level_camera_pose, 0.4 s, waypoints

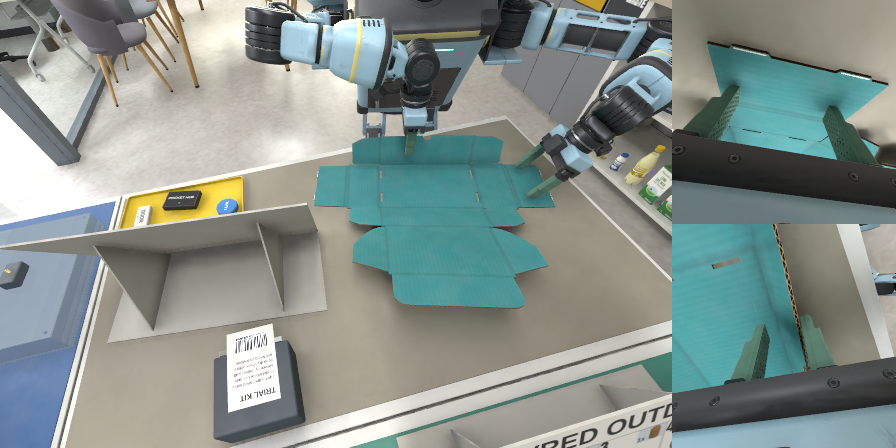R 151 529 664, 0 100 0, 8 0 100, 34. L 425 569 563, -50 87 4, -8 0 -100, 89. Base. Camera 587, -5 78 62, 100 7 0
R538632416500600500508500600034 L606642391450587504492500400089 B500500500

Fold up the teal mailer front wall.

R538631416500600500508500600075 L606643391450587505492501400089
